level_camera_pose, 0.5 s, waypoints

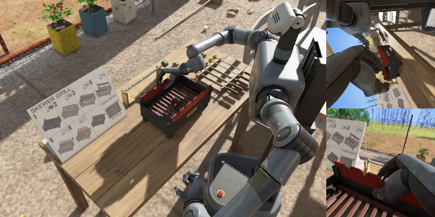R -15 1022 1116, -46 81 -36, -79 -19 59, 24, tips 17 27 123, 25 68 124, 6 67 125, -14 66 121. L 60 904 480, -56 57 60, -72 4 -70, 34, tips 17 -22 123, 26 -72 125, 6 -72 125, -13 -40 66. Base. Camera 1165, -1 73 68, 100 1 0
R496756529454581464421481559024t500500500i500500500m500500500r500500500 L515726370444557560428504430034t500500500i500500500m500500500r500500500 B500500500

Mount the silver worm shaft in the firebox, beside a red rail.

R497744530454581465421481559024i500501500r500501500 Lt500501500m500500499
